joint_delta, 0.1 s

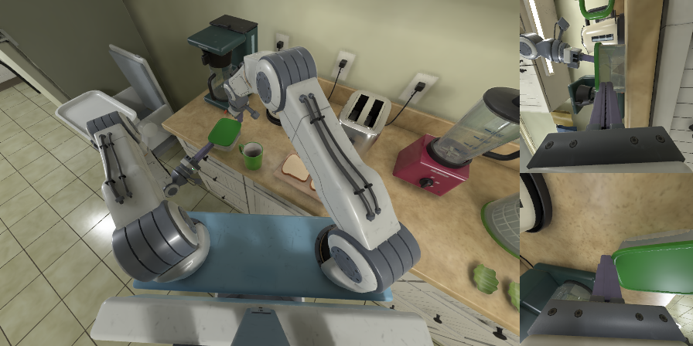R joints -31 59 70 -15 30 -8, 844 120 61, 39 8 -92, -73 64 -25, 0. L joints 39 86 104 -79 -102 80, 713 239 35, 78 -60 18, 14 -11 -98, 0. Torso joints 806. Camera 227 3 621, 51 2 -86, 4 -100 0

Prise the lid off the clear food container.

R496504499510501497500 L491497497506503506516
